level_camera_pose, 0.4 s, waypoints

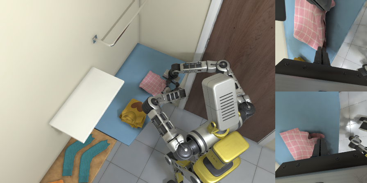R 217 1512 952, -15 99 9, 83 17 -53, 2. L 166 1528 851, -51 79 34, 65 62 -44, 2. Base. Camera 1554, 0 86 50, 100 0 0
R554878488485599509583517447002 L542882463449579534565562456002 B500500500

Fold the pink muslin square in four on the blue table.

R554877488483598509583519447000 L541881463448578534565562456000
